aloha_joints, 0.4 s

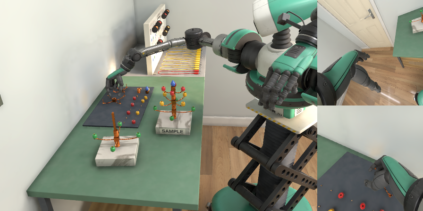R joints 91 91 -87 85 -94 42 -139, 542 -572 908, 22 29 -93, 80 -60 0, 17, tips 15 24 124, 15 69 126, 7 43 74, -10 40 66, -21 39 59. L joints 104 69 -41 121 89 -111 47, 401 269 1187, 0 0 -100, -100 0 0, 96, tips 15 12 123, 21 -106 124, 4 -106 125, -13 -107 122, -28 -104 102. Torso joints 204. Base. Camera 995 698 1537, -43 -77 -47, -86 51 -6
[1.820, 1.204, -0.722, 2.107, 1.554, -1.935, 0.816, 1.00, 0.015, 0.012, 0.123, 0.021, -0.106, 0.124, 0.004, -0.106, 0.125, -0.013, -0.107, 0.122, -0.028, -0.104, 0.102, 1.589, 1.583, -1.517, 1.478, -1.648, 0.739, -2.426, 0.18, 0.015, 0.024, 0.124, 0.015, 0.069, 0.126, 0.007, 0.043, 0.074, -0.010, 0.040, 0.066, -0.021, 0.039, 0.059, 0.204, 0.000, 0.000, 0.000]

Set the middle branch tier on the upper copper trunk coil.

[1.820, 1.204, -0.723, 2.106, 1.554, -1.935, 0.815, 1.00, 0.015, 0.012, 0.123, 0.021, -0.106, 0.124, 0.004, -0.106, 0.125, -0.013, -0.107, 0.122, -0.028, -0.104, 0.102, 1.539, 1.599, -1.521, 1.281, -1.448, 0.697, -2.700, 0.18, 0.015, 0.024, 0.124, 0.015, 0.069, 0.126, 0.006, 0.043, 0.074, -0.010, 0.040, 0.065, -0.021, 0.039, 0.059, 0.204, 0.000, 0.000, 0.000]
